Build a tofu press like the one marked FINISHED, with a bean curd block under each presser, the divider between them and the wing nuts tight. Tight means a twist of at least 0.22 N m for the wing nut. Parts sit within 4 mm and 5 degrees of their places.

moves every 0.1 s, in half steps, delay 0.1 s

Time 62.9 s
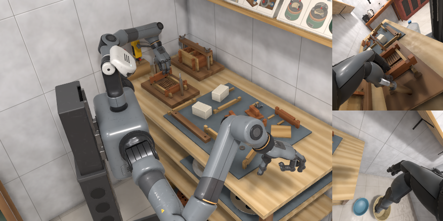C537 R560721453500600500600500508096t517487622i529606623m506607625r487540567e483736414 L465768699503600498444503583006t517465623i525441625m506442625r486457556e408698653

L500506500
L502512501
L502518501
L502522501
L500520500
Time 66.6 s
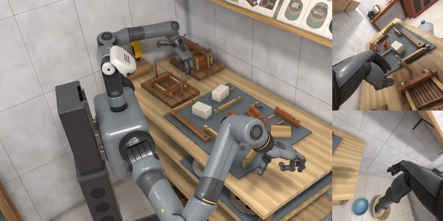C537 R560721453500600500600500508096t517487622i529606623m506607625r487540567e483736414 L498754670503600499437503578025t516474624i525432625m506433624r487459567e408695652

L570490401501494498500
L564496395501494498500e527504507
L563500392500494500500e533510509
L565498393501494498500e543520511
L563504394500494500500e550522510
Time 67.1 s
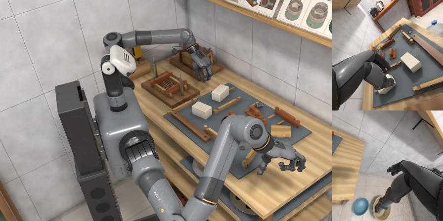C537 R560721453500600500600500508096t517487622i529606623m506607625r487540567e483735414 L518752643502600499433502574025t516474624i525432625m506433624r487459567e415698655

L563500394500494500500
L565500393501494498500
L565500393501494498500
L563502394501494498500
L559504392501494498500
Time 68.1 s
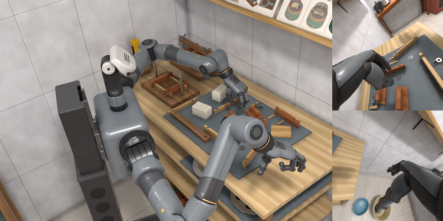C537 R560721453500600500600500508096t517487622i529606623m506607625r487540567e483735414 L550754583501600500425501566025t516474624i525432625m506433624r487459567e458710650

L526524383500494500500
L525526385501494498500
L524528387503494499500e572514430
L520530402503494499500e559510433
L516532424501494498500e544514449
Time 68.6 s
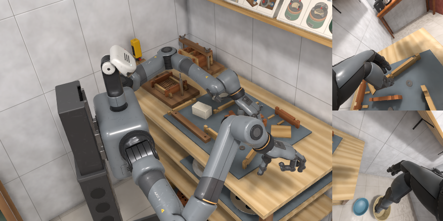C537 R560721453500600500600500508096t517487622i529606623m506607625r487540567e483735414 L557760551501600501421500562025t516474624i525432625m506433624r487459567e479715634

L511532453
L506526479
L504516495
L502508501
hold
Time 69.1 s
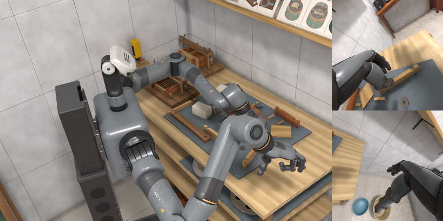C537 R560721453500600500600500508096t517487622i529606623m506607625r487540567e483735414 L560767538501600501420501560025t516474624i525432625m506433624r487459567e486718625

hold
hold
hold
L497508501
L496518500
L496532500499500502500
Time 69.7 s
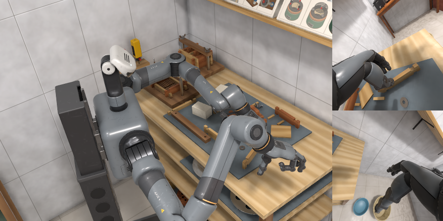C537 R560721453500600500600500508096t517487622i529606623m506607625r487540567e483735414 L560768539502600501420501560025t516474624i525432625m506433624r487459567e486718626

L497540501497500501500
L497542501
L497540501
L497528501
L498516499
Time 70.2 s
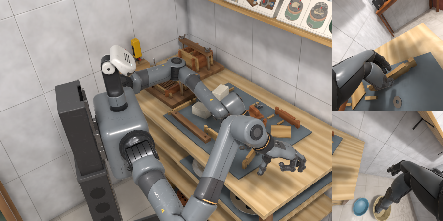C537 R560721453500600500600500508096t517487622i529606623m506607625r487540567e483736414 L559779539501600500420501560025t516474624i525432625m506433624r487459567e485724626

hold
hold
Lt500496500i500503500m500502500
Lt500494500i500505500m500504500
Lt500494500i499505500m500504500
Lt500494500i499506500m500504500
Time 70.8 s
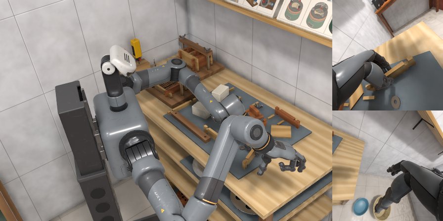C537 R560721453500600500600500508096t517487622i529606623m506607625r487540567e483735414 L559780539501600500420501560020t516471624i525435625m506435624r487459567e485725626

Lt500495500i499506500m500504500
Lt500495500i499506500m500504500
Lt500500499i500501499m500504500
Lt500500499i500500499m500505500
Lt501491497i500506498m500502499r500500499
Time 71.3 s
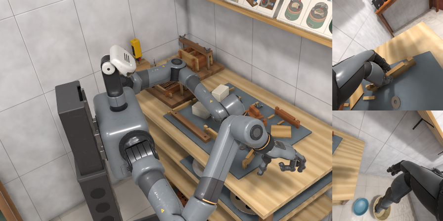C537 R560721453500600500600500508096t517487622i529606623m506607625r487540567e483735414 L559780539501600500420501560009t516466624i525441625m506440625r487459567e485725626

Lt502482495i499509498m500504498r500500497
Lt503477492i499512497m500506496
L500494500t503479493i499512496m500508496r500500497
L500488500r500500497
L500476500r500500497
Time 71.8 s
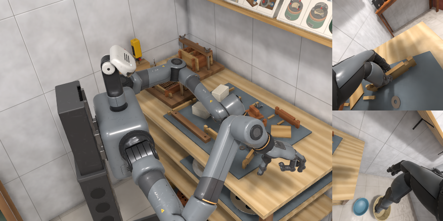C537 R560721453500600500600500508096t517487622i529606623m506607625r487540567e483735414 L559779539501600500420501560006t516464623i525441625m506441624r487459564e485725626

L500470500r500500497
L500472500e502478501
L500478500r500499497
hold
L499496502
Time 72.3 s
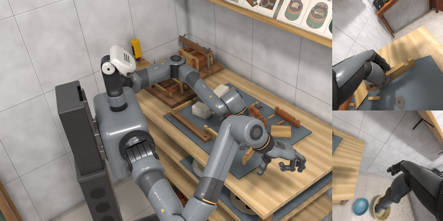C537 R560721453500600500600500508096t517487622i529606623m506607625r487540567e483736414 L559773539501600500420501560006t516464623i525441625m506441624r487459559e485721626

Lr500499498
hold
hold
L499494513500498500500
L498486527500494500500
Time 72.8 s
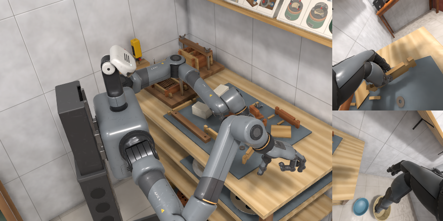C537 R560721453500600500600500508096t517487622i529606623m506607625r487540567e483736414 L559772539501600500420501560006t516464623i525441625m506441624r486458557e485721626

L492472553500488500500
L488460577500484500500
L489450597498480499500
L486446609498478499500
L486444615500478500500e431462558
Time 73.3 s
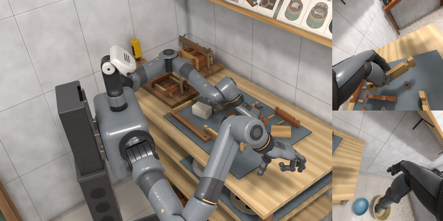C537 R560721453500600500600500508096t517487622i529606623m506607625r487540567e483736414 L557764555502600499413502549006t516464623i525441625m506441624r486458556e476717637

L486442613500476500500e430458549
L484444614500476500500e429462542
L479450615500476500500e424468538
L471460613500476500500e419472534
L461472612500476500500t503481493i499513495e413474529
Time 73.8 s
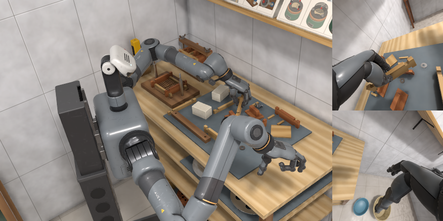C537 R560721453500600500600500509096t517487622i529606623m506607625r487540567e483736414 L552749586503600499404503529006t516464623i525441625m506441624r486458556e456707650

L452484612500476500500
L445494614499476502500
L443498613500476500500
L441500614500476500500
L440500611500476500500
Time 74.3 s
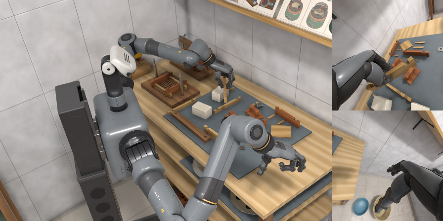C537 R560721453500600500600500509096t517487622i529606623m506607625r487540567e483736414 L538745617504600499400504506006t516464623i525442625m506441624r486458556e428701656

L441498612500476500500
L441500612500476500500
L440502611500474500500
L437504608500474500500
L432508604500474500500
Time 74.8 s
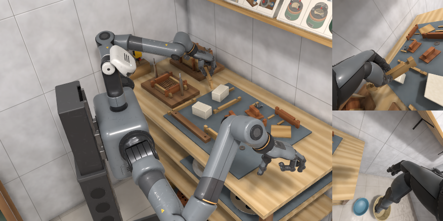C537 R560721453500600500600500508096t517487622i529606623m506607625r487540567e483736414 L521745648505600500402505483006t516464623i525442625m506441624r486458556e404693650

L424514596500472500500e440482467
L417520592500472500500
L413524588500470500500
L411528585500470500500
L416530578500472500500
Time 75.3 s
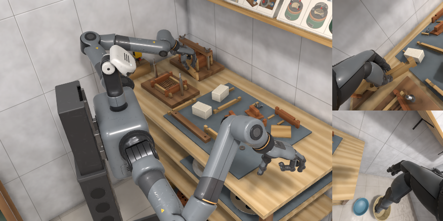C537 R560721453500600500600500509096t517487622i529606623m506607625r487540567e483735414 L499750674506600501410506458006t516464623i525442625m506441624r486458556e389687640

L426534569500476500500
L444538553500482500500
L465540533500488500500
L483534515
L494524504
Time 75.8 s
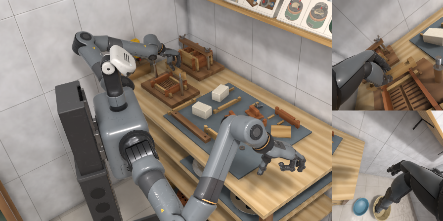C537 R560721453500600500600500509096t517487622i529606623m506607625r487540567e483735414 L482760690507600501420506441006t516464623i525442625m506441624r486458556e384684635

L500510500
L500504500
Lt504482494i499514495
hold
hold
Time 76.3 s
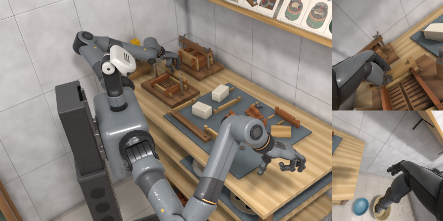C537 R560721453500600500600500508096t517487622i529606623m506607625r487540567e483735414 L481763691506600501420506440006t516464624i525442625m506441624r486458556e385684635

L500500500
L500502500500498500500
L501506498
L503512499502498501500
L502518501
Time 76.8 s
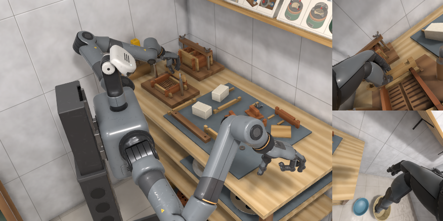C537 R560721453500600500600500508096t517487622i529606623m506607625r487540567e483735414 L481764691506600502420506440007t516465624i524442625m506441624r486458556e385684636

L500522500
L501522498
L501518498
L498514499
L500508500
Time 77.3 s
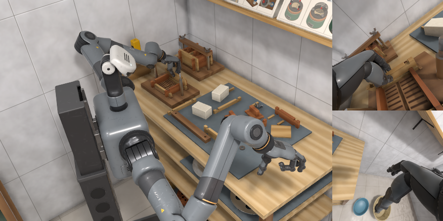C537 R560721453500600500600500508096t517487622i529606623m506607625r487540567e483735414 L482769691506600502421506439006t516465624i524442625m506441624r486458556e387685637

hold
L500502500
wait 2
Lt503485495i499510496m500505497
Lt501495499i500504499m500502499
Lt500501500i500499500m500499500
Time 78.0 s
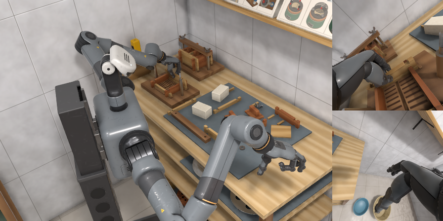C537 R560721453500600500600500508096t517487622i529606623m506607625r487540567e483735414 L482770691506600502421506439007t516465624i524442625m506441624r486458556e387685638

Lt500501500i500499500m500499500
Lt500502500i500498500m500498500
Lt500502500i500498500m500498500
Lt500505500i501494500m500495500r500501502
Lr500501505
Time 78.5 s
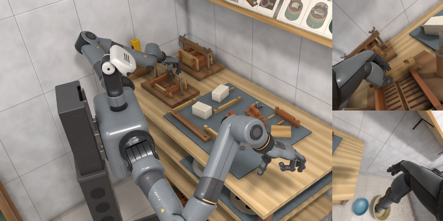C537 R560721453500600500600500508096t517487622i529606623m506607625r487540567e483735414 L482770691506600502421506439013t516468624i525439625m506438624r486458557e387685638

Lt501503499i500497499m500498500r500501505
Lr500501506
L500498500t501500500r500501505
L500494500r500501504
L500486500
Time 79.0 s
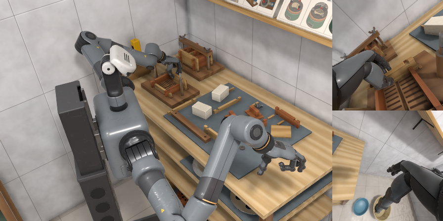C537 R560721453500600500600500508096t517487622i529606623m506607625r487540567e483735414 L482770691506600502421506439020t517472624i525435624m506435624r487460565e387685638

L503470497500502500500r500500501e490498492
L507458494500508500500r500500501e489498489
L515452484500520500500e492498493
L526456474500534500500t500502499i500497500m500497500e496504500
L537464463502546501500e502516512
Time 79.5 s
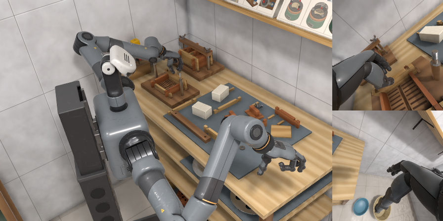C537 R560721453500600500600500508096t517487622i529606623m506607625r487540567e483736414 L484761688506600502415506448020t517472624i525435624m506435624r487460567e385684636

L543474457502554501500t500502500
L547478454500558500500
L547478454500560500500
L545480453502560501500
L544480451502560501500
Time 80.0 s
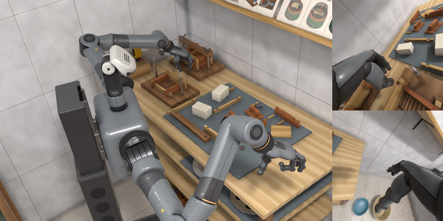C537 R560721453500600500600500508096t517487622i529606623m506607625r487540567e483736414 L496754676507600500400507498025t517474624i525432624m506432624r487460567e388690641

L542484444501558503500
L541488437500558500500
L538494429500558500500
L536498422502558501500
L536500417502558501500
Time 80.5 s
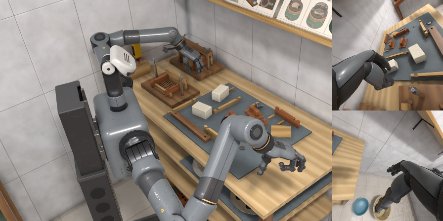C537 R560721453500600500600500508096t517487622i529606623m506607625r487540567e483736414 L507750659505600498414505551025t517474624i525432624m506432624r487460567e400693649

L532500416499558502500
L534500417500558500500
L534500417500558500500
L534500417502558501500
L532500416502558501500e585504502
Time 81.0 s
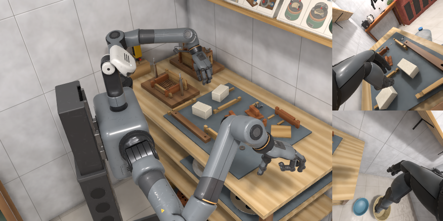C537 R560721453500600500600500508096t517487622i529606623m506607625r487540567e483736414 L517750636503600497454504589025t517474624i525432624m506432624r487460567e418695654

L531502413500558500500e586502496
L529504413500558500500
L520510409502558501500
L512514406502556501500
L505518403502556501500e579510476
